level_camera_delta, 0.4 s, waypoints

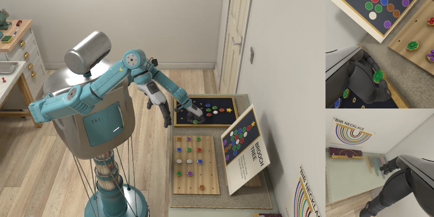R -36 766 852, 0 100 0, 61 0 -79, 96, tips 15 -12 123, 21 106 124, 4 106 125. L 168 1332 1396, 0 100 -1, -97 0 23, 14, tips 17 -26 107, 17 -66 108, 7 -44 63. Base. Camera 1386, -2 65 76, 100 3 0

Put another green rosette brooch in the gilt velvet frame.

R500500500 L540501649500485500486t500497498i501507497m500500500
